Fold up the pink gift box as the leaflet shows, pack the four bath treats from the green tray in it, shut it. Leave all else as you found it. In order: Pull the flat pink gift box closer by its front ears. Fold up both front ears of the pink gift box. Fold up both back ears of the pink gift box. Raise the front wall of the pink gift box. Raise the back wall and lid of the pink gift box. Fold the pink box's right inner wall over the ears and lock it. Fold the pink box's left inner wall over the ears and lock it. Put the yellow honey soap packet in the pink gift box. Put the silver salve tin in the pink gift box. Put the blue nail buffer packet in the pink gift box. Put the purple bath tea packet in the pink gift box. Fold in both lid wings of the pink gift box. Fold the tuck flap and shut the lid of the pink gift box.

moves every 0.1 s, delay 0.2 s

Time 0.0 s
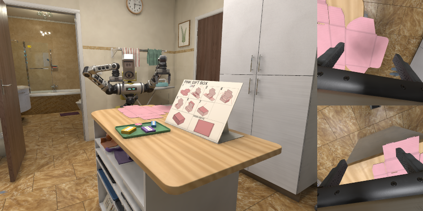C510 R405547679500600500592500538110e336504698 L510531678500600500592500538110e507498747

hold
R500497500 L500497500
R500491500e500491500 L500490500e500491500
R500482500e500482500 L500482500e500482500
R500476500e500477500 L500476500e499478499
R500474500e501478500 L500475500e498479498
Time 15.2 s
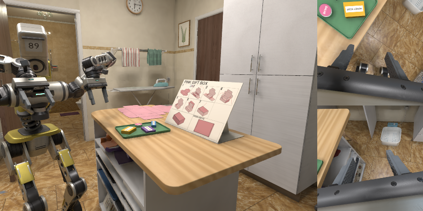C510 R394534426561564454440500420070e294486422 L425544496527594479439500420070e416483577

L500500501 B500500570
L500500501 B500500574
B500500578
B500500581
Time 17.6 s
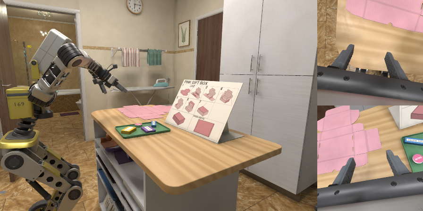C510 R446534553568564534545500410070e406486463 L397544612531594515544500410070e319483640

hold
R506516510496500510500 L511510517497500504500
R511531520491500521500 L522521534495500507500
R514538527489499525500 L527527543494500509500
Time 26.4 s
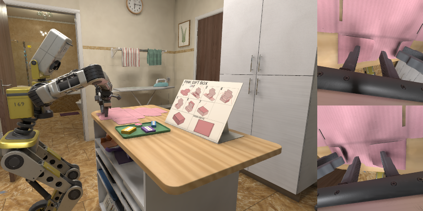C510 R408577573482591538539542418045e423507483 L397577595518591462539458418044e327511654

hold
R500491500 L500491500
R500480500 L500479500
R500466500 L501466500
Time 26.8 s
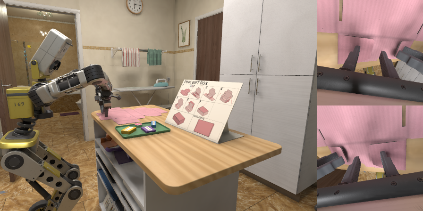C510 R408577573482591538539542418045e423507483 L397577595518591462539458418045e327511654

R504461499499500499507 L503461503501500500508
R523470498494500497500 L513470519506500502500
R544484496489500495508 L524484537510500505505e515487489
R555496496488500495500 L530496546511500506500
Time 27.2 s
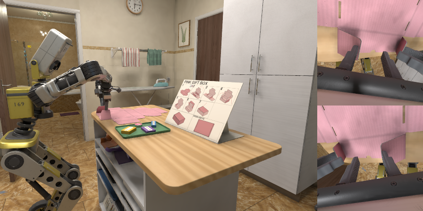C510 R409562572483591537540541418052e421502481 L398562597518591464540459418053e325507653

R556502495489500495505 L531502547511500506505
R555507494490500495500 L530507547511500505500
R555511494491500495504 L530510546510500504504
R555512495491500495500 L530512546509500504500
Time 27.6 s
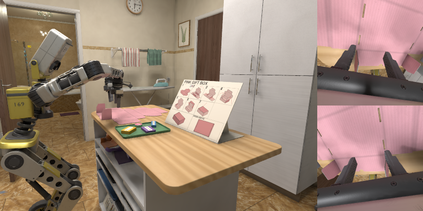C510 R432561571490597521542523412063e421502488 L410561616510597479542476412063e334504648

R555513496492500495503 L530514546509500504503
R552517499493500496500 L531518542508500503500
R547521502494500497500 L531521535506500502500
R533520505 L525520523
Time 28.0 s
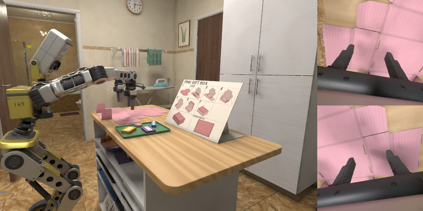C510 R455566569495599509543510410070e422507499 L423566635504600491543490410070e347507642

R519515505499500498500 L516515512502500500500
R508508503 L507508504
hold
hold
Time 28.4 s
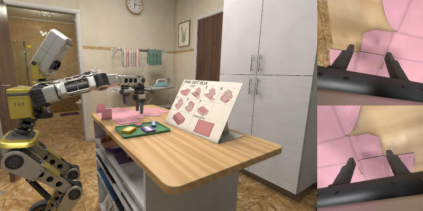C510 R467573570497600505544505410070e421517513 L432573644502600495543495410070e359516634

hold
R501507501 L502508500
R502515502 L503515499
R502519502 L503519499
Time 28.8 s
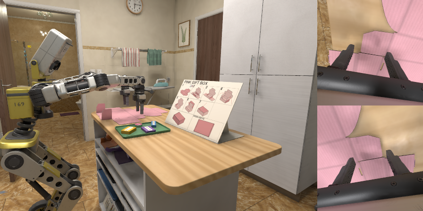C510 R468573570498600505544505410070e421517514 L432573644502600495543495410070e359516634

R501517501 L502517499
R500512501 L502513499
R500508502 L502508499
R498504505 L503503496
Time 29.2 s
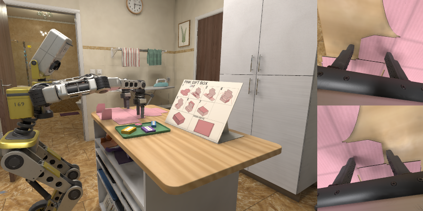C510 R468580571498600505543505410070e421521515 L433581643502600495543495410070e361520634

R496500509 L504500492
R496496507 L504496492
R498491503 L502491496
R497485504 L502485495
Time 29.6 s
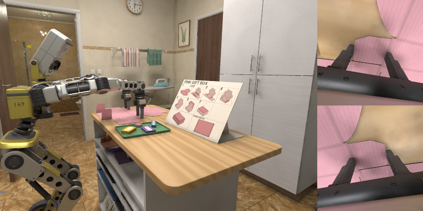C510 R467582573498600504543505410071e421522517 L434582642502600496544495410071e362521633

R497481507 L503481493
R495480510 L504480490
R494480512 L505480488
R492482515 L507481485
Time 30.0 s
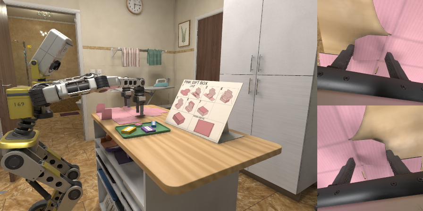C510 R467575574498600504543504410071e420520518 L435575640502600496544496410071e362519631

R492484514 L507484485
R499491501503500502500 L501491499497500499500
R507499486505500503500 L493499514495500498500
R511510480506500503500 L490510520494500497500
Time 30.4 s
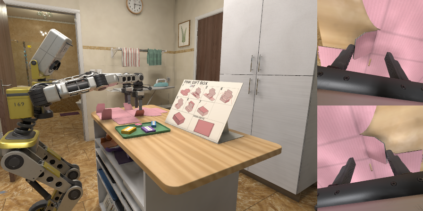C510 R464568579498600504544505410070e416518524 L437568636502600496543495410070e364516627

R508519484506500503500 L493520515494500497500
R503524494505500503500 L497524507495500497500
R499521503505500502500e504507493 L502521497495500498500e497507505
R495508510505500502500 L505508490495500498500
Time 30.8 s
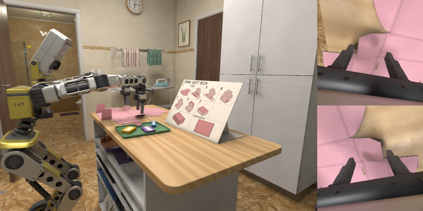C510 R468573572494599512543514411070e421519513 L434573643506599488543486411070e360518634

R494494512505500502495 L506494487495500498495
R493484513508500503500 L506484487493500496500
R491481517512499506494 L508480483488501494492
R493481516513500507500 L508481485486500493500
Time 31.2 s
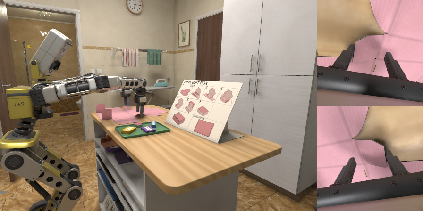C510 R466575575491598520542522412066e422520512 L435575639509598481543479412065e360520635

R493482517513500507494 L508483484487500494495
R491487519509500504500 L508488482492500496500
R490495520504500501495 L510494479497500498495
R489501521 L511500478
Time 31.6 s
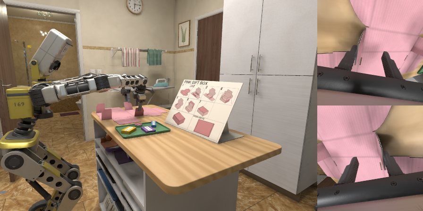C510 R463567582482591537540541418055e423520510 L439567632518591463540459418055e359519636

R490505520500500500495 L510505479499500500495
R491511519 L509512481
R492517517 L508517484500500500500
R495520512 L506520488
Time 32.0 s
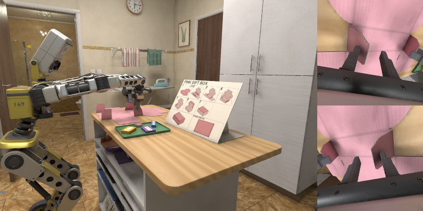C510 R459568591482591538540542419045e421520515 L443568623519591462540458419045e361520633

R497519507 L504519493
R498514504 L502514497
R499509502 L501509498
R500505501 L500505500
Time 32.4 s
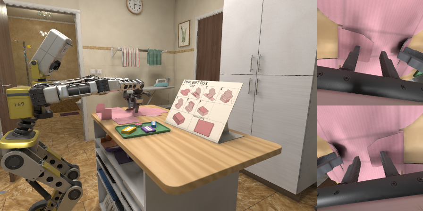C510 R456575596482591538540542419045e420525520 L445575619518591462540458418045e363523631

hold
hold
R500491500 L500491500
R500480500 L500480500
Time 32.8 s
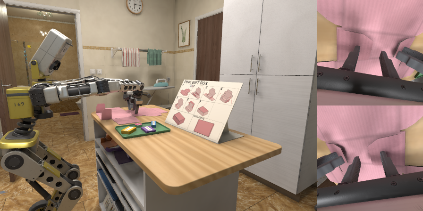C510 R456577596482591538540542419045e419526520 L445577618519591462539458418045e364524631

R500466500 L500465499
R499460499 L499460500500500500503
R496471492498501497500 L496472501502500500500
R492487485497501495500 L493489502503500500500
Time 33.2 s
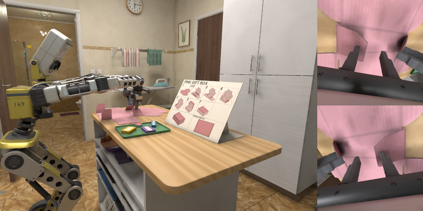C510 R456567596482591538540542419045e419522521 L445566618519591462539458418047e364521630

R490496480497501494500 L491498503503500501500
R489496480497501494500 L490499503504500501500
R488495479496501493500e501478471 L489499502504499500504
R482495473495501491500e498472466 L486497503506499500500
